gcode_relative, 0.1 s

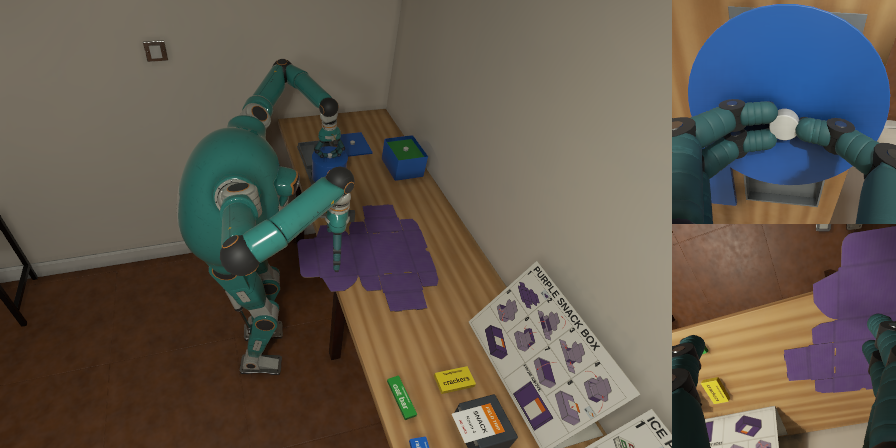R 301 -377 303, 0 0 -100, 0 100 0, 126, tips 0 -75 146, 12 74 147, -12 74 147. L 327 311 118, 6 3 -100, -97 -22 -7, 13, tips 0 17 130, 12 -13 132, -12 -13 131. Base. Camera 202 -1259 1241, 8 72 -69, 100 -6 5

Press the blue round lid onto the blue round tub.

T2 G91 G1 X0.0 Y0.0 Z0.0 A0.0 B0.0 C0.0 S0.0
T2 M100 (thumb) 0.0 4.9 2.6
T2 M100 (index) 0.0 -5.1 4.0
T2 M100 (middle) 0.0 -4.6 3.4
